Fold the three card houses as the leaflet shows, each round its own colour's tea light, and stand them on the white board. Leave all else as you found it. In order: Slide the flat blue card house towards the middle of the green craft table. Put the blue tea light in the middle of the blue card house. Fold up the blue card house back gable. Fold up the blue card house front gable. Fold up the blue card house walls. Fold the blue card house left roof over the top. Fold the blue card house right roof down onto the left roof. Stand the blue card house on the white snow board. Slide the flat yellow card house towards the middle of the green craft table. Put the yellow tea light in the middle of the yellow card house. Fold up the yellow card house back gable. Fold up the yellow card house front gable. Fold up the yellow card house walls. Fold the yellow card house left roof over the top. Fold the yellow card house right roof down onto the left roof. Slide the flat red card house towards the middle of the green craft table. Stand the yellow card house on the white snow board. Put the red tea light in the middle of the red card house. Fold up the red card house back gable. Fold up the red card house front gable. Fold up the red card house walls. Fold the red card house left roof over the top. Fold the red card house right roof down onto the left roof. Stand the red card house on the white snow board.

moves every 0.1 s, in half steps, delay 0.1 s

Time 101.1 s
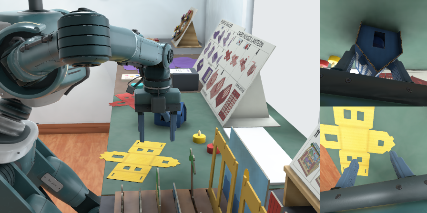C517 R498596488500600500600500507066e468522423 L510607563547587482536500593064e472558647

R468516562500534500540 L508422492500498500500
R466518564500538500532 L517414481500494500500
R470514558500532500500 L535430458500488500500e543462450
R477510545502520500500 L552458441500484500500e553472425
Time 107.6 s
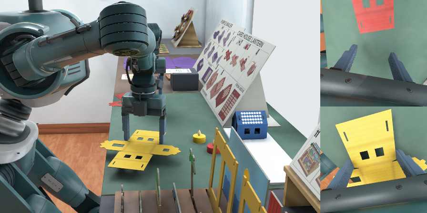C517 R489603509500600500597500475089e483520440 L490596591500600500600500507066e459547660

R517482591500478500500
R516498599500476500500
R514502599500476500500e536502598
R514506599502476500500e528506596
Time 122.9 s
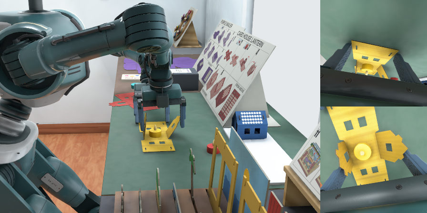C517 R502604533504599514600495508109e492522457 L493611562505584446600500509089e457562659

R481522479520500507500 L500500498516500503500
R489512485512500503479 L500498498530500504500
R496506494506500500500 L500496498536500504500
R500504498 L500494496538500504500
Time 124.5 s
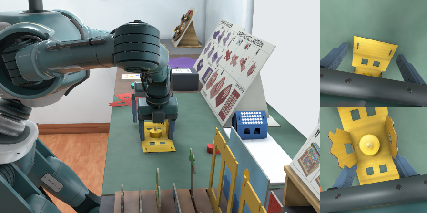C517 R497611528498596529600500508074e489529444 L493609561502599485600500509102e476555643

R500516500 L496486540516500501460
R500520500 L496494542516500501460
R500522500 L498502532512500503460
L501508520510500503460
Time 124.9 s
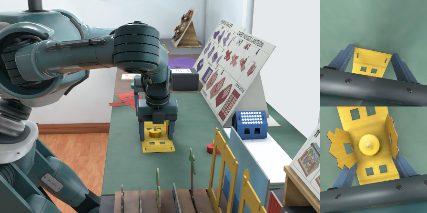C517 R497611528498596529600500508074e489530444 L492607569501600497600500509074e475552645

L501508510506500500465
hold
hold
hold
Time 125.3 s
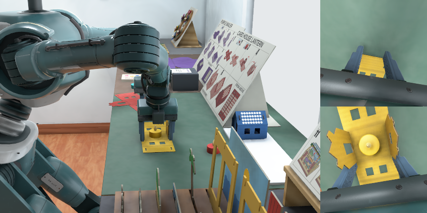C517 R497611528498596529600500508074e489530444 L492608571501600500600500509038e475552645

hold
hold
hold
L504500500
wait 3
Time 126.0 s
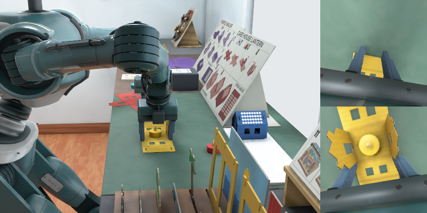C517 R497611528498596529600500508074e489530444 L492608571500600500600500509035e475552645

L502516498504500502500
L502528498508500502500
L502528496
L502518494
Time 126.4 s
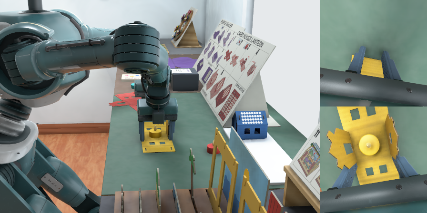C517 R497611528498596529600500508074e489530444 L492611571499600503600500509035e476553643

L503510488
L503506482500500500500
L503506476
L503504478
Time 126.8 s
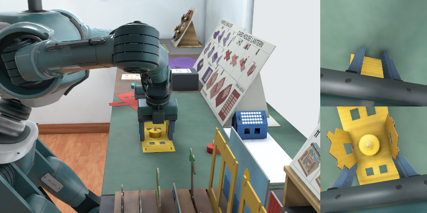C517 R497611528498596529600500508074e489530444 L493613569500600505600499510035e478554641

L501500482494500500500
L501496480
L503488478488502499500
L503482476484502499500
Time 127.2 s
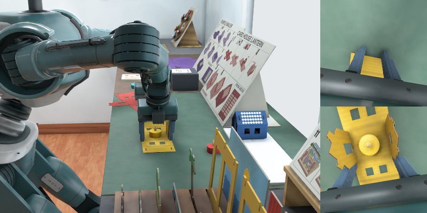C517 R497611528498596528600500508074e489530444 L493612569500600505599499510035e478554640

L504480472482500499500
L504482472480500499500
L504486470478500499500
L504492474476500499500
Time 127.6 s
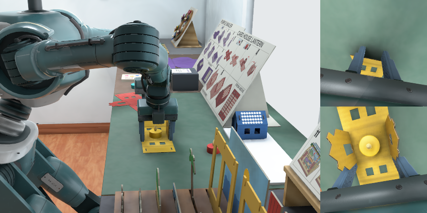C517 R497611528498596528600500508074e489530444 L493608566501600496600499510035e477553642

L503494484470500498500
L502496492464500496500
L502496496460500496500e447516551
L502496496460500496500
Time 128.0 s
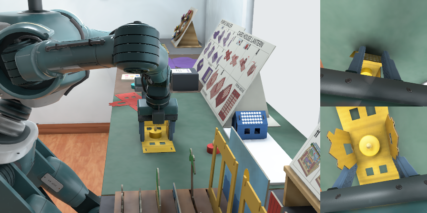C517 R497611528498596529600500508074e489530444 L493606562503596472600500509035e471556648

L502492494460500496500
L503490490462500498500
L503484486464500498500
L503478482468500496500
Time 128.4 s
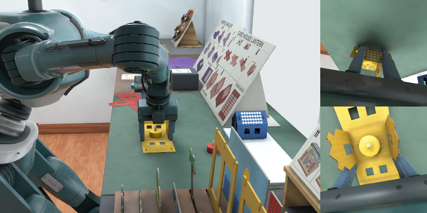C517 R497611528498596529600500508074e489530444 L493604560505584446600500510035e460560658

L504472474478500497500
L506472466488500499500
L506474460
L507480456
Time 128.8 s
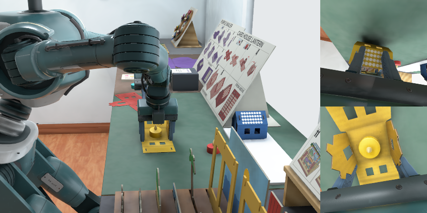C517 R497611528498596529600500508074e489530444 L494598554506576435600500509035e458562659

L507486452502500500500e544494469
L507494452504500500500
L506502458506500500500
L506508466508500502500
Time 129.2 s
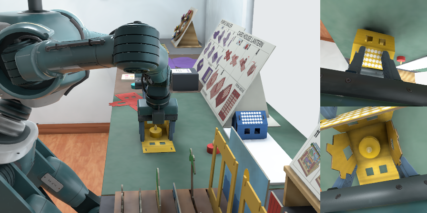C517 R497611528498596529600500508074e489530444 L495595545506576436600500509035e467561651

L503516482
L502526496
L500524506
L501522510
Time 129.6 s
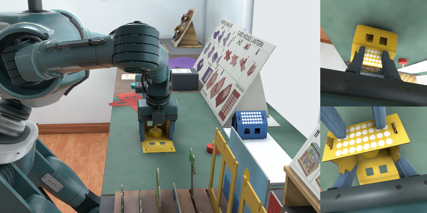C517 R497611528498596529600500508074e489530444 L495598541506578438600500509035e471562647

L499518510
L499514510502500500500
L501512510
L502508504
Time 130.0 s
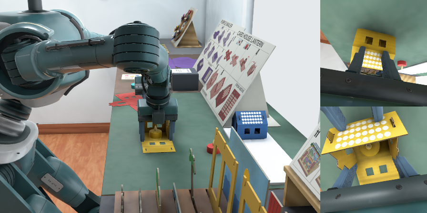C517 R497611528498596529600500508074e489530444 L495600543506578438600500509035e469563649

hold
L502504500
R500520504502500500507
R500506502
R500494496498500500500
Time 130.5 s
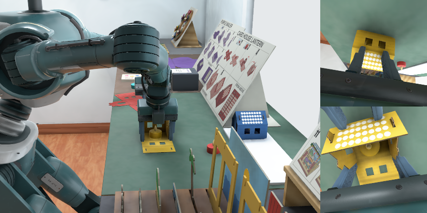C517 R498611528498596529600500508077e489530444 L495600543506579439600500510035e469563649

R502482466488498499500
R508474434480500497500
R509480412472500496500e474466472
R510488404468500496460e473468474
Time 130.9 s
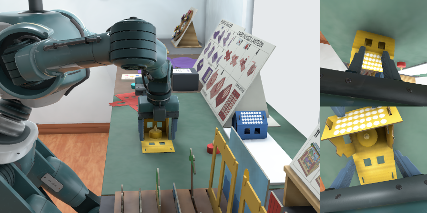C517 R498608521498598521600500508081e486527441 L495600544506579439600500509035e469563649

R509498408468500498460e479478481
R507510420472500498460e487490487
R505524450482500499466
R501532480
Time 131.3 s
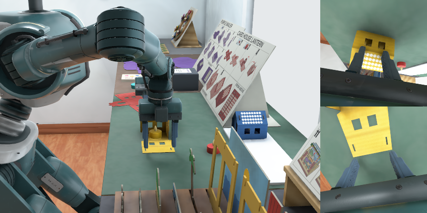C517 R500607504500600502600500508065e482522437 L495600544506579439600500509035e469563649

R500528498
R500518504
R499510512
R499508520
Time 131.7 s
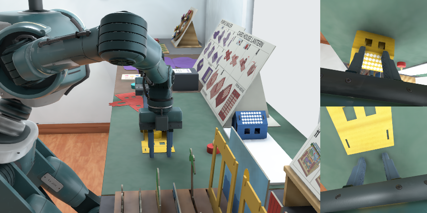C517 R500612500500600497600500508035e483524437 L495600544506579439600500509035e469563649

R498506526
R496506526
R499500518504500500500
R497496514508500500500
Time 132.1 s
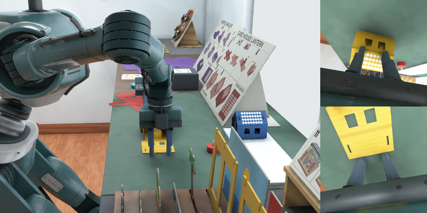C517 R500612502500600495600500508035e485524440 L495601543506579439600500509035e469563649

R497488512516498501500
R497482510526498502500
R499480512534500502500
R499482514538500504500
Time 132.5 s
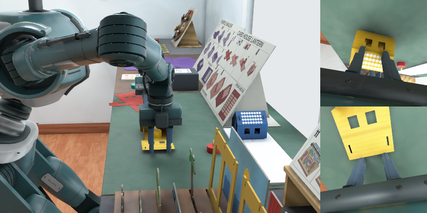C517 R500611504500600502600500508036e482525435 L495600544506579439600500509035e469562649

R499484514542498504500
R497488512542500504500
R497490512540500502500e455530455
R499492512540500502500e458528463
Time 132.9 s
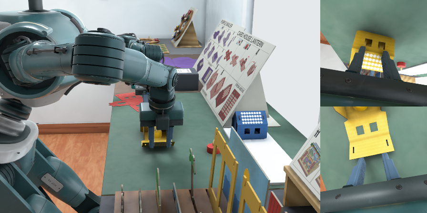C517 R499607506497594533600500508035e472532423 L495601544506579439600500509035e469563649

R499492512540500504500
R499488512538500504500
R499480518528500502500
R498476526518500501500
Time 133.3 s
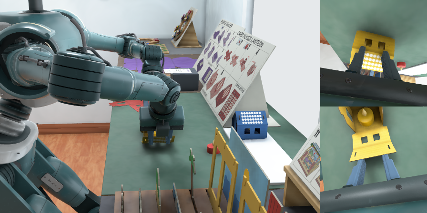C517 R499604509495581559600500508035e464538416 L495601544506579439600500509035e469563649

R496474534
R498474538504500500500
R498478542
R495484546
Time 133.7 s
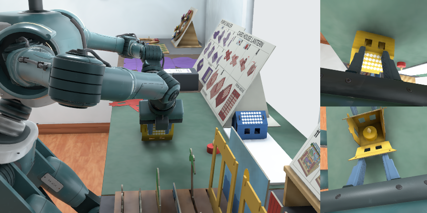C517 R499599515495576565600500508035e465538417 L495601544506579439600500509035e469563649

R495490548498500500500
R495494548496500500500e542478539
R498500542494500500500e540472540
R498506534492500500500e534476536
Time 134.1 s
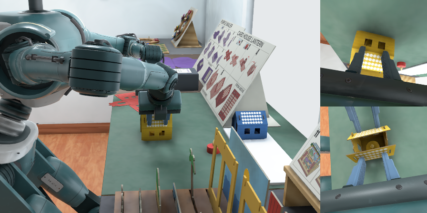C517 R498596525495577564600500508035e473535424 L495601544506579439600500509035e469563649

R499514518 L500504496
R498520504 L500506494
R500516498 L500508494
hold
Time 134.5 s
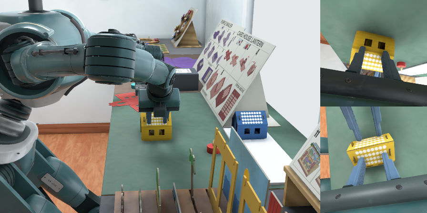C517 R498598530495578562600500508035e478532429 L495601543506579439600500510035e469563649

hold
R501494484 L500486508
R502474474496498498540 L497468524500500500540
R501458482491488489540 L493470548502498500540
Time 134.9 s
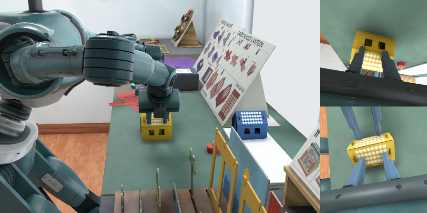C517 R498598529495578562600500508035e476533427 L495601543506579439600500510035e469563649

R496460494481474481540 L486492569506496502540
R494470500474460472540 L485504587516492505540e449474545
R492478502470452466535 L482508595528486508540e456464539
R490484503470448462500 L482508601533482510540
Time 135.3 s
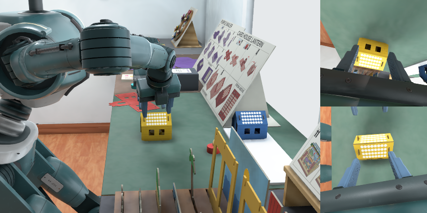C517 R497590526495584554597492522060e476527429 L493597555506581441599501512061e460558658

R490488507468448462500 L482510605535480512536
R487490509468448462500e521446557 L480510605535480512500
R487494509468448462500 L480508603535482510500
R485496511468448464500 L480508603535482510500
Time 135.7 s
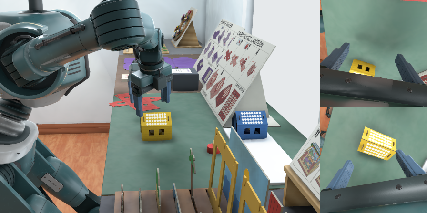C517 R495587527506595530573476564090e481516440 L489599580506594466596503527101e450552665

R487498513470450464500 L480508605535482510500
R487500513470450462500 L480506603533482510500
R487500513468448462500e503454576 L480504597531484510500
R487500515468448462500e499454582 L483504581520490505500
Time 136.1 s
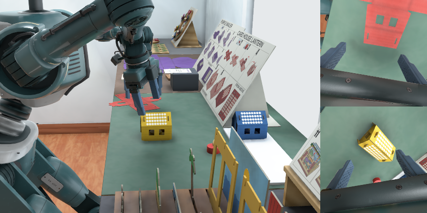C517 R492586530525596513536479591090e484507454 L485600602503600491591501541110e441549669

R487504515470450464500e499462582 L488504561508496502500
R485510515476460471500 L494502534
R485516515483472481500
R491512510493486490500
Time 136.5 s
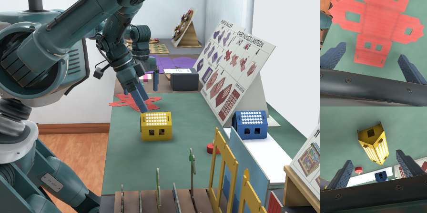C517 R489587533546589504498496600090e484499471 L482601615500600500589500545110e432547672

R498504504498496496500
hold
L500500500
hold
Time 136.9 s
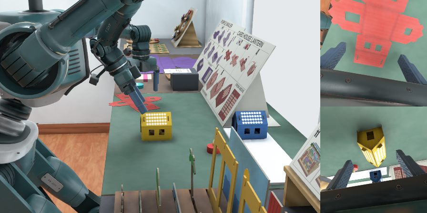C517 R488589534550586504492500600090e485498476 L482601615500600500589500545110e432547672

hold
L498500500
R498502498
hold
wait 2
